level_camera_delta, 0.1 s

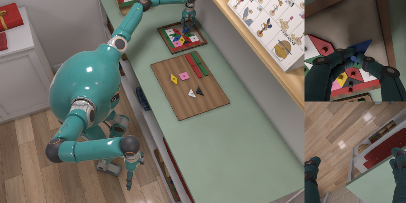R -92 1196 472, 0 100 0, 26 0 96, 126, tips 0 -75 146, 12 74 147, -12 74 147. L 220 1384 1566, 0 100 -1, 100 0 -3, 2, tips 0 10 145, 12 -9 147, -12 -8 147. Base. Camera 1443, -1 82 57, 100 1 0

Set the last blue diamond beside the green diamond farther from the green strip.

L500503500501498499498t500499500i500501499m500500499 B500500500
